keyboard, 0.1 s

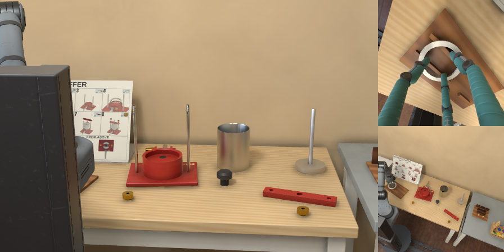R -545 685 1646, 0 100 0, 33 0 94, 67. Base. Camera 723, 0 31 95, 100 1 0

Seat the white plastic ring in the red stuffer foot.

> r3 x1
